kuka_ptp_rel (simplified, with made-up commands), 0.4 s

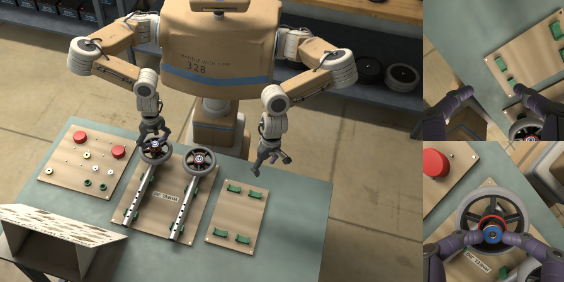R joints 112 23 -112 122 -68 9 60, 321 -181 102, 0 0 -100, -60 80 0, 21, tips 0 -20 130, 0 18 130. L joints 124 24 -119 102 -69 25 -53, 400 219 171, 0 0 -100, 79 -62 0, 57, tips 0 37 146, 0 -36 147. Torso joints 505. Base. Camera 1173 145 1344, -59 -8 -81, -15 99 1

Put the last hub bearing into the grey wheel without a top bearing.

R: PTP_REL {A1 -1.76, A2 -0.36, A3 -0.84, A4 -0.67, A5 0.52, A6 -1.93, A7 -0.46}
R: GRIP(6.9)
L: GRIP(57.2)
